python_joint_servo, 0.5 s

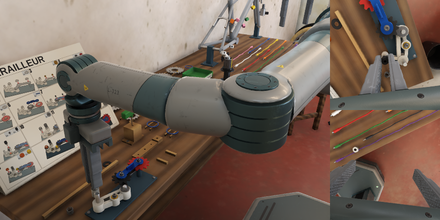R joints 121 95 -93 131 -73 113 -107, 326 -500 1009, 0 0 -100, -56 -83 0, 128. L joints 33 86 -34 89 87 -89 -106, 456 694 845, 0 0 -100, -96 29 0, 15. Torso joints 618. Base. Camera 3 1075 1323, 49 -74 -46, -83 -56 0
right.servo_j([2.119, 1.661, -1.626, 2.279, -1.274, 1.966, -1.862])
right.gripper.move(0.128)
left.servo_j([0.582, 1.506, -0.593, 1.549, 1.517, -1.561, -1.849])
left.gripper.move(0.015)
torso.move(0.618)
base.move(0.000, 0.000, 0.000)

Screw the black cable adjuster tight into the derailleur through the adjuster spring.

left.servo_j([0.580, 1.502, -0.585, 1.549, 1.508, -1.568, -2.929])
left.gripper.move(0.000)
